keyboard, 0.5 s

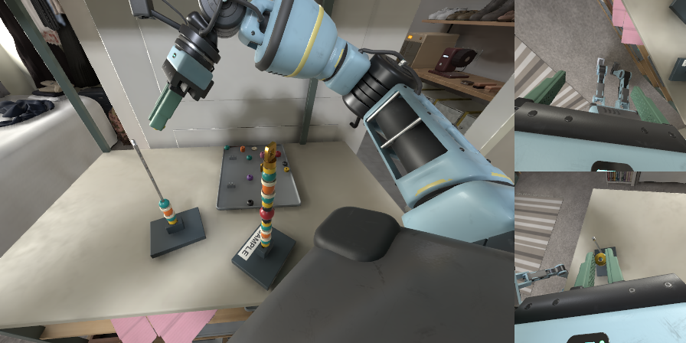R -179 144 315, -61 73 -31, -46 0 89, 18. L -267 176 -63, 0 100 0, 73 0 68, 110. Base. Head -43 40. Camera 462, 0 65 76, 100 0 0

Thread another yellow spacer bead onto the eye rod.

R> a12 s15 x5
